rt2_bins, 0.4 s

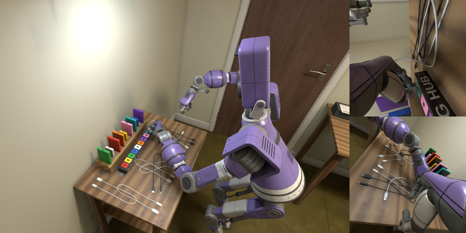R 467 -266 120, 1 3 -100, 34 94 3, 16, tips 18 25 106, 17 69 108, 6 43 74, -10 40 66. L 631 -71 58, 86 -7 -51, 5 100 -5, 1, tips 14 -39 124, 23 -55 125, 6 -55 125, -10 -43 56. Base. Camera 182 803 1049, 24 -71 -66, -92 -38 8

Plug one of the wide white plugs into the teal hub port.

0 128 128 128 128 128 128 213 128 128 128 128 128 128 128 128 128 128 128 128 128 129 125 128 128 128 255 127 126 126 128 127 129 128 129 127 128 128 128 128 128 128
